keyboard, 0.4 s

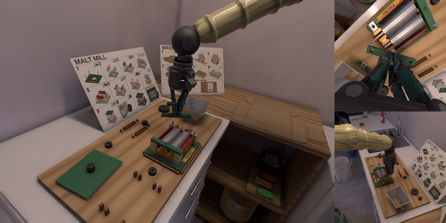R 62 309 569, 0 100 0, -100 0 -7, 5. Base. Camera 1363, 4 50 87, 100 -9 0

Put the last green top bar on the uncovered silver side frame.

> d26 r3 s16 e25 x5
